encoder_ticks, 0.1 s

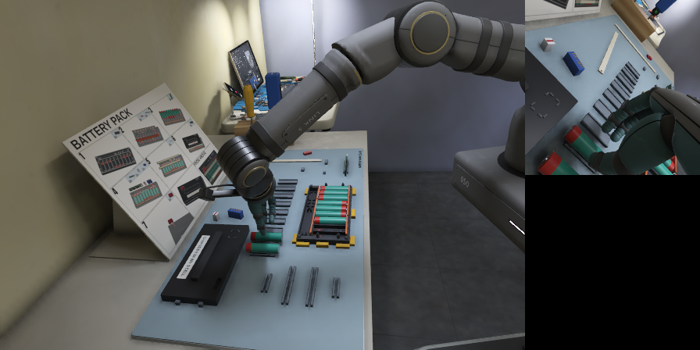R joints 2 63 12 61 134 -78 -50, 564 -59 53, 0 0 -100, -28 -96 0, 24, tips 13 21 105, 18 57 105, 3 57 105. Torso joints 535. Base. Camera 554 582 481, 0 -89 -45, -99 6 -12
2065,2768,2183,2745,3575,1161,1483,24,13,21,105,18,57,105,3,57,105,535,0,0,2048

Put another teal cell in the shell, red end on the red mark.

2067,2776,2183,2741,3574,1166,1484,24,12,21,105,18,57,105,3,57,105,535,0,0,2048
